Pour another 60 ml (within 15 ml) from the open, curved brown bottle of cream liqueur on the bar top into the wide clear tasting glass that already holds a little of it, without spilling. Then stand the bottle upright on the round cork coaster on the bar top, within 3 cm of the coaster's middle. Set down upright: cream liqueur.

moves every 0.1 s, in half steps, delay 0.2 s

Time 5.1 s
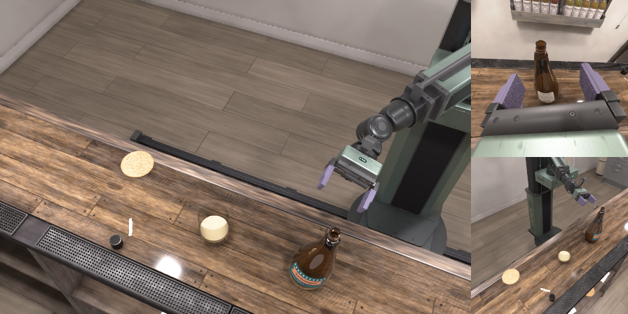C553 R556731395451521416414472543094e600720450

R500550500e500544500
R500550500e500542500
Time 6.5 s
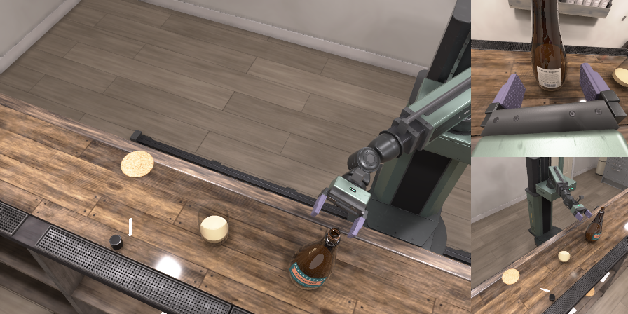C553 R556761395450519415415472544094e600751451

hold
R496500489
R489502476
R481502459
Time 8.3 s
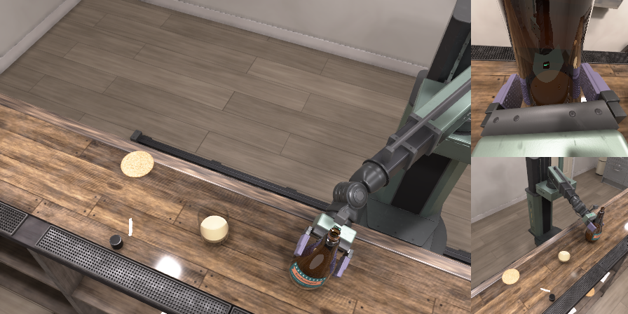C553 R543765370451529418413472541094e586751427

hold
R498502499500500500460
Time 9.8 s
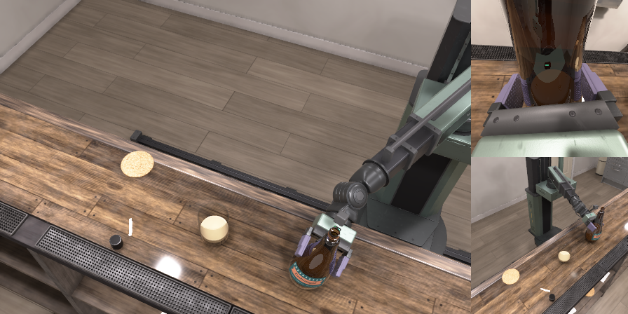C553 R543766371451529418413472541089e586752427

R516494494508500517500
R520496489512500523500
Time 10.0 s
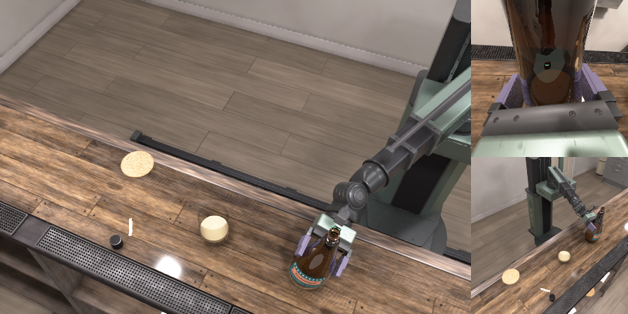C553 R544766370451528418414471541089e586752427

R523498486517500527500
R525502482520500528500
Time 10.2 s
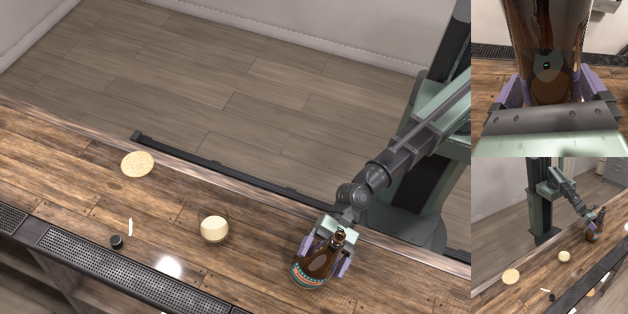C553 R545765370450528418415467541089e588752426

R524504480521498527500
R521506481523498523500
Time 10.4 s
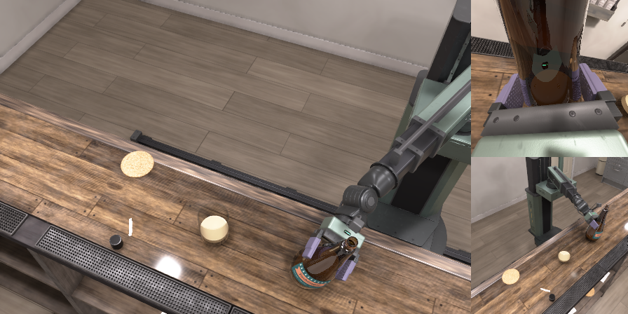C553 R548765368446527420420454538089e592752424

R517502486519498521500
R508498497515500520500
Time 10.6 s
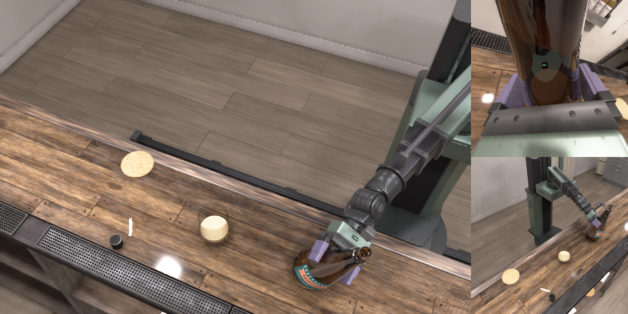C553 R550765366444528422424446535088e595752422

R485492524513504521500
R462486553512510523500
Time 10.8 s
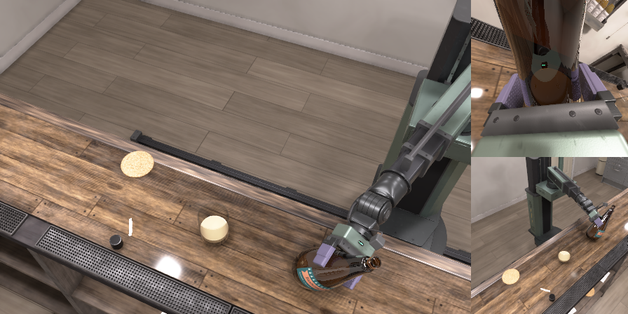C553 R552766364442529424430435529088e597752420

R440488572510514522500
R432488582512514518500
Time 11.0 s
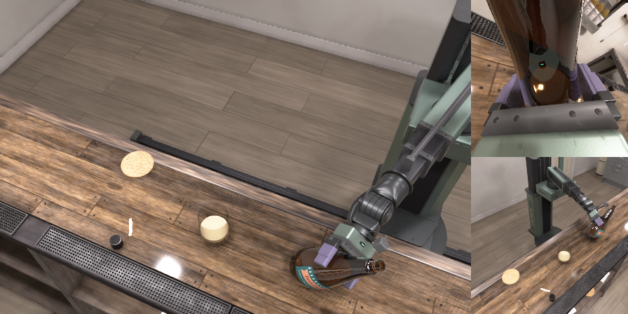C553 R552766364440529426433431527088e598752421

R429492585513516514500
R426494586513516514500
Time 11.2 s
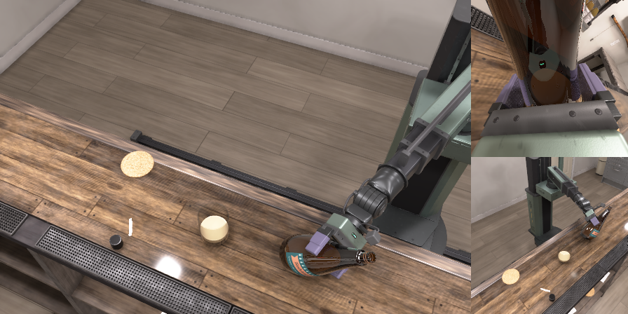C553 R547765371434527429440425527088e595752425

R424498585514516513490
R422500584513516510500
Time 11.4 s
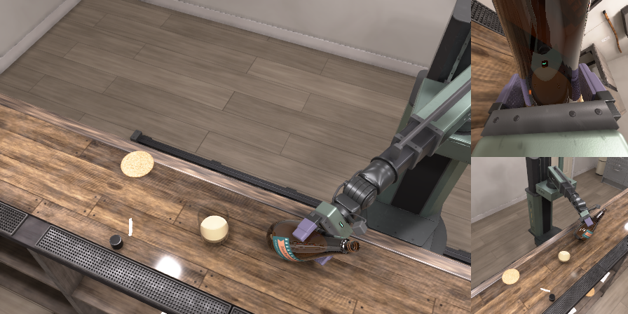C553 R539764380430526434446420526087e591751430

R423500582514518508500
R421502581516518509500
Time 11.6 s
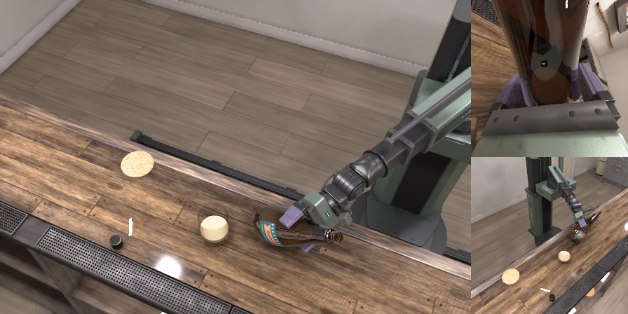C553 R528764391424526441452416525087e586751436

R421502581517516507500
R422502580515516506500
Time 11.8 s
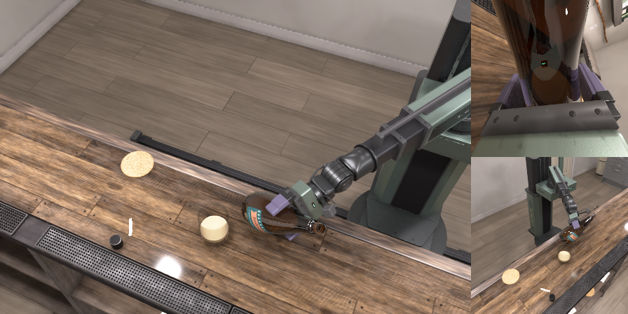C553 R520764400419527447456414524087e580751440

R420500579517516507500
R419500576517516507500
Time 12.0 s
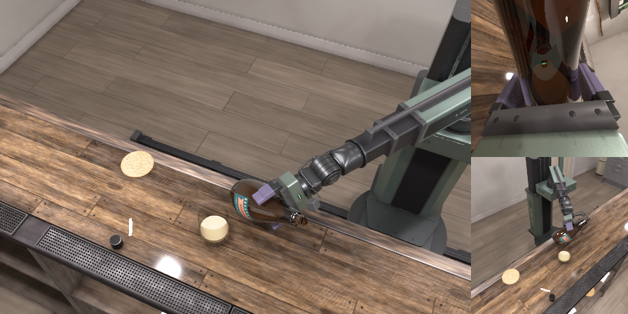C553 R513765407417527452458412523087e574751444

R417502575517518505500
R416502573518518503500
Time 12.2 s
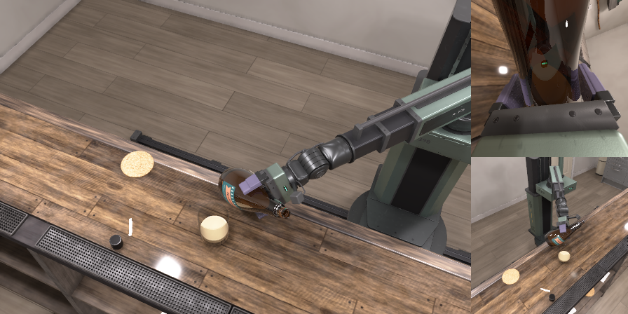C553 R502765417413528460462410520087e567751448

R414502568518516503500
R412504562519516502500
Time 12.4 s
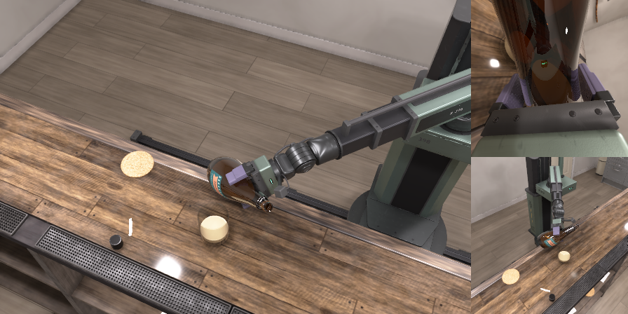C553 R493766425410529467464408517087e560751451

R417504551520516500500
R427504538520514500500
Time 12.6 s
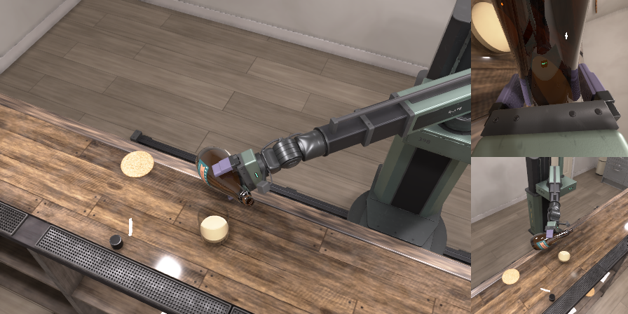C553 R486766431409530473465407514087e552751454

R447502523515510500500
R467500512511506500500
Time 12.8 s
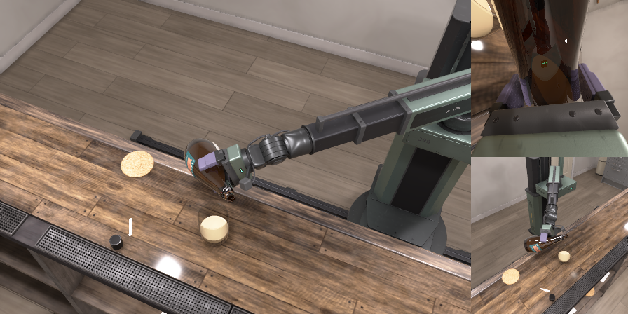C553 R474767438407532482466407510087e543751455

R485498504508504501500
hold
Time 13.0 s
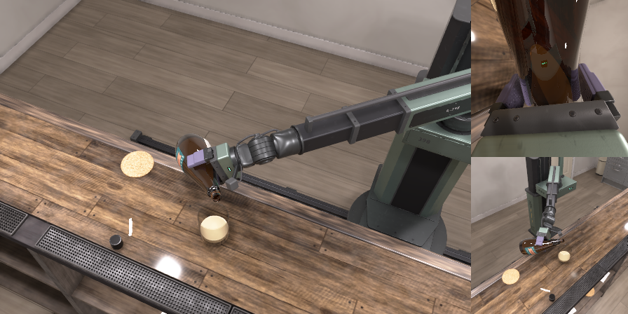C553 R468768441407533487466406507087e537751455

hold
hold
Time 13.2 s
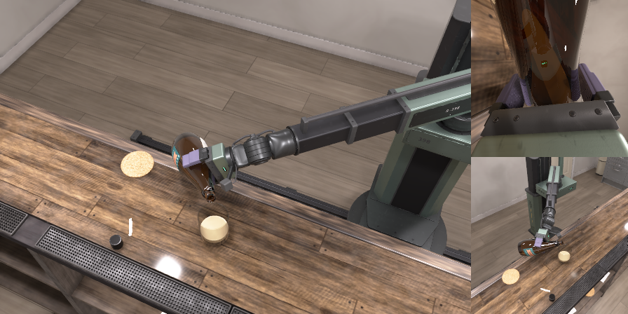C553 R465768442407534490465406505087e535751455

R502498501506500502500
hold
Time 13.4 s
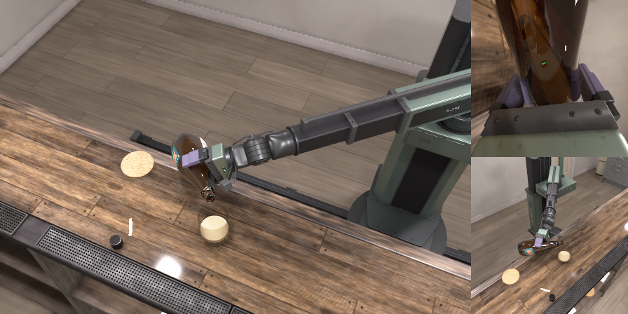C553 R465768442407534490465406505087e535751455

hold
hold
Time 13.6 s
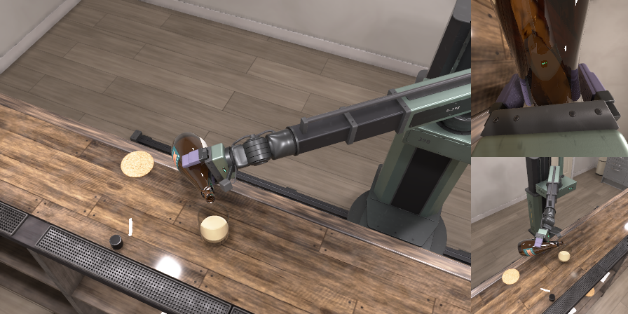C553 R465768442407534490465406504087e535751454

hold
R504494502
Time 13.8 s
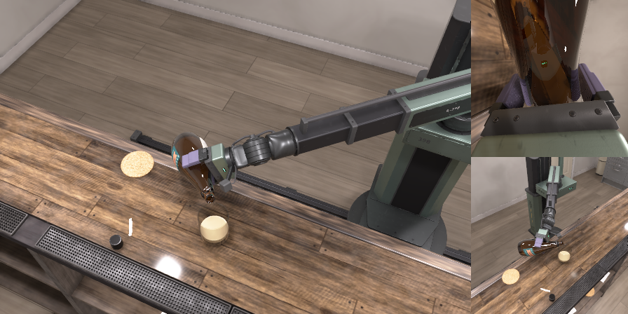C553 R465768442407534490465406504087e535751454

R504486502e504494502
R502478501e502484501
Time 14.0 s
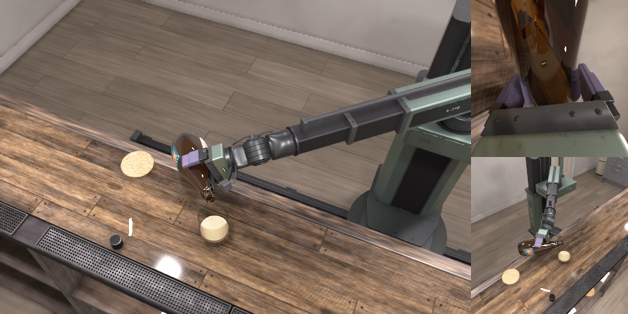C553 R465768442407534490465406504087e535751454

R502478501e500482500
R504486502
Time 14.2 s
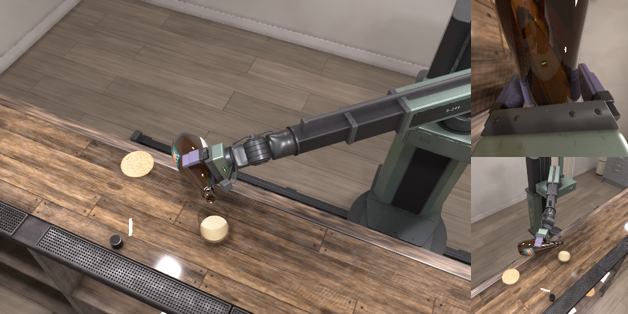C553 R465767442406534490466406504087e535750454

hold
hold
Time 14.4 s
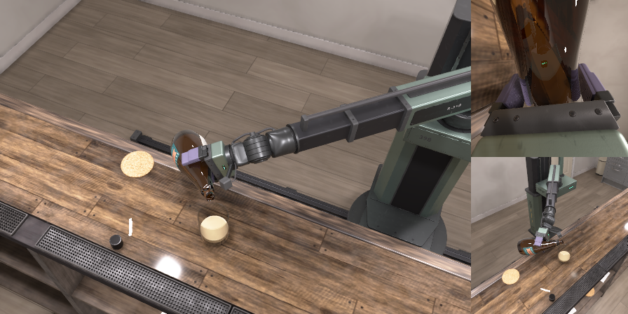C553 R465765442406534490466406504087e535748454

hold
R500498500509498499500
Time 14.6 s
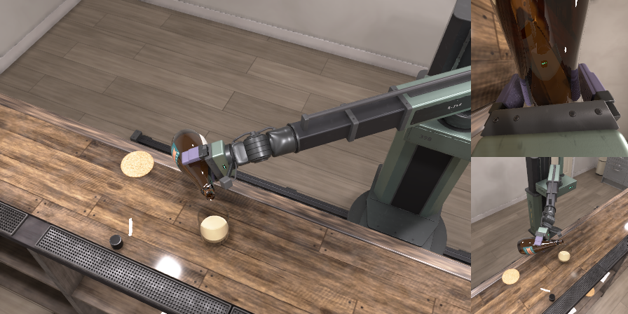C553 R465765442406533490466406504087e535748454

R499500502515498500500
R502504501518498499500
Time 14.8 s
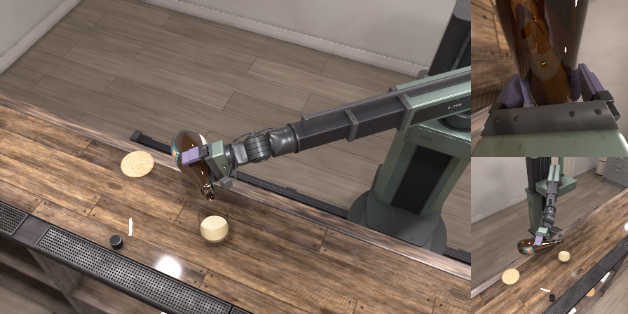C553 R465765442406533490466406504087e535748454

R503506499519498497500
R500500500517498501500
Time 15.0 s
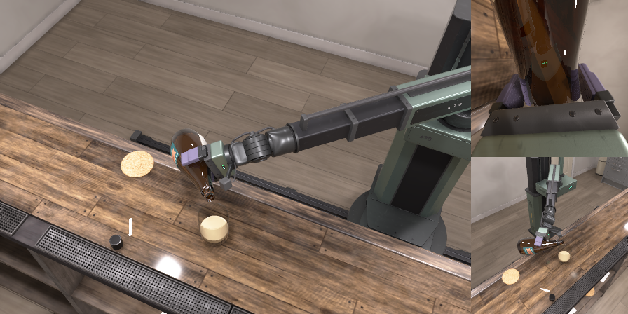C553 R465765442407535490465406501087e534748454

R496492500515496506500
R496488500512496507500
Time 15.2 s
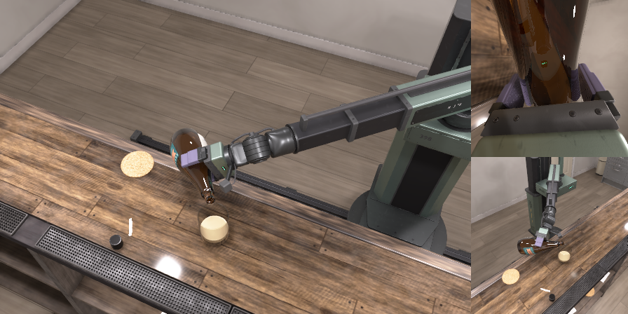C553 R465766442407537492464407494087e534748453

R497488501509496508500
R500490500508496508500
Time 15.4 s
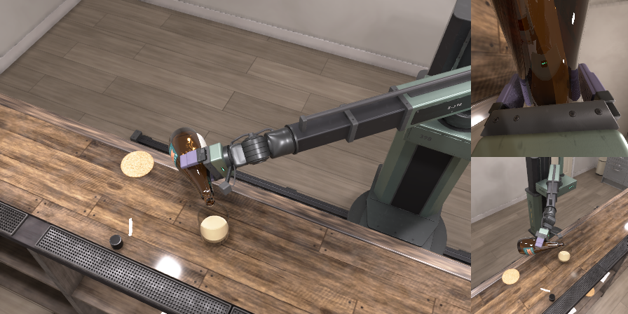C553 R464765441407536493465407489087e533748453

R500490500506498507500
R500492500505500504500
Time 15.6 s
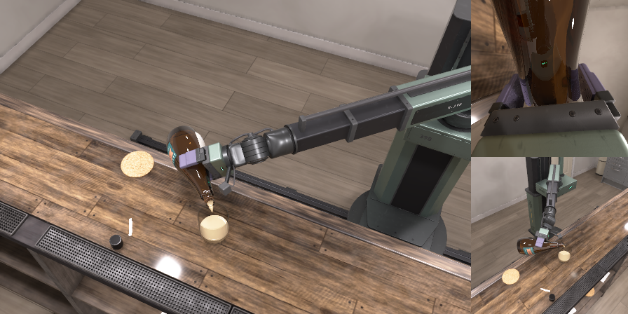C553 R463764441406534492468407485087e533748453

hold
hold
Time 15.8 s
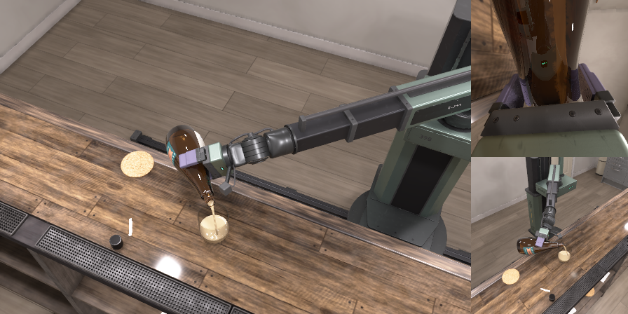C553 R463764441406532492470406484087e533748453

hold
hold
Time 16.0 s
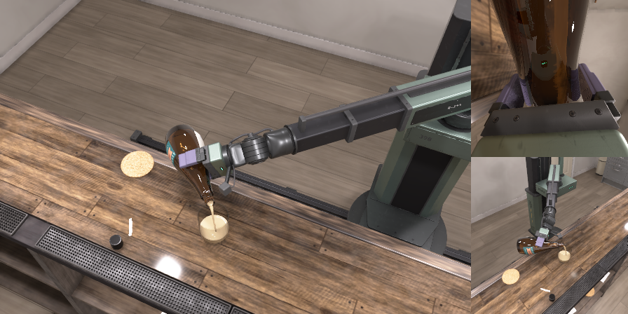C553 R463764441405532492470406484087e533748453

hold
hold
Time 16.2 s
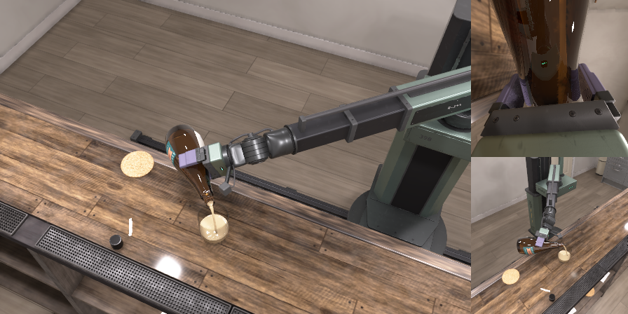C553 R463764441405532492470406484087e533748453

hold
hold
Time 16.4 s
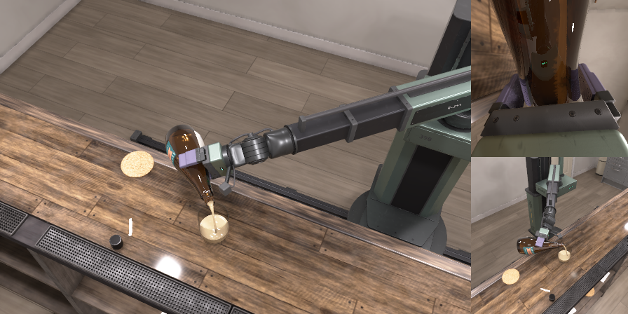C553 R463764441405532492470406484087e533748453

hold
hold
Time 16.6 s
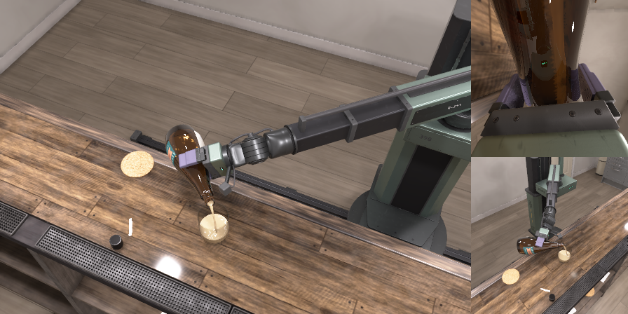C553 R463764441405532492470406484087e533748453

hold
hold
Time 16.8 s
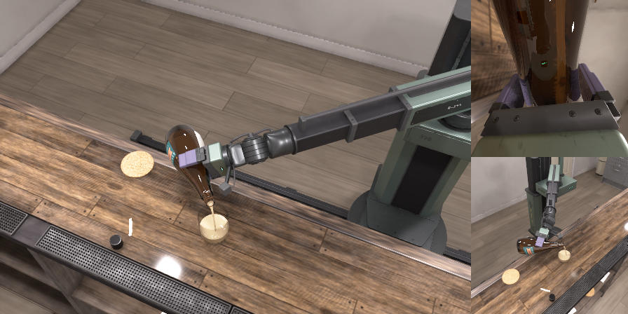C553 R463764441405532492470406484087e533748453

hold
hold
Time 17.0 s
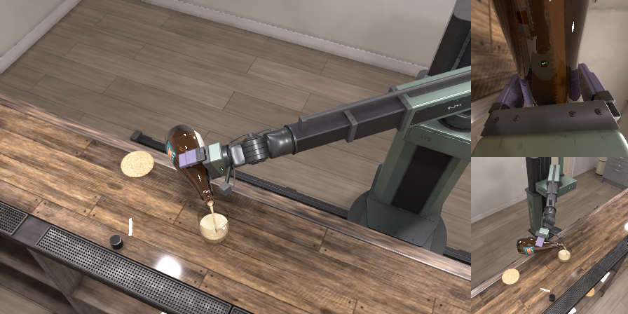C553 R463764441405532492470406484087e533748453

hold
hold
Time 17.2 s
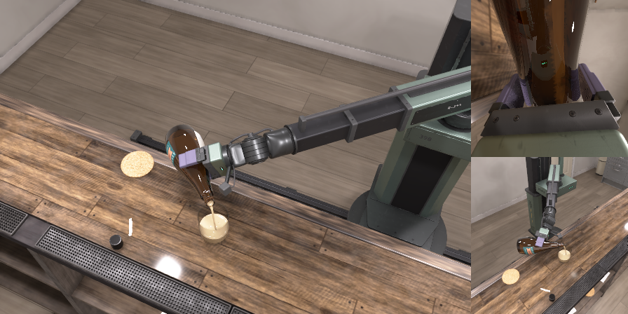C553 R463764441405532492470406484087e533748453

hold
hold
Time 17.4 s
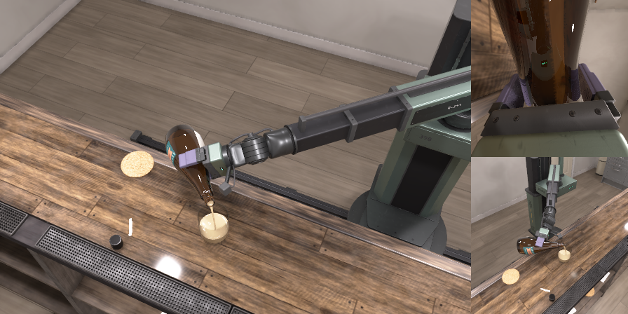C553 R463764441405532492470406484087e533748453

hold
hold
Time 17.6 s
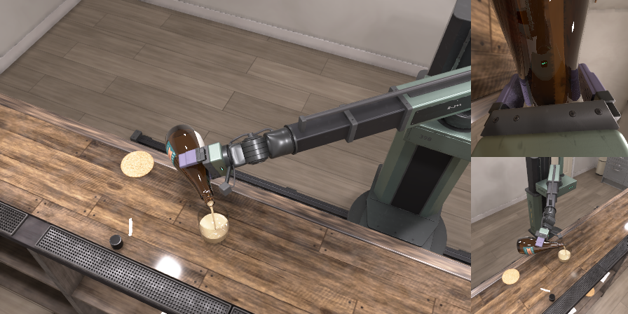C553 R463764441405532492470406484087e533748453

hold
hold
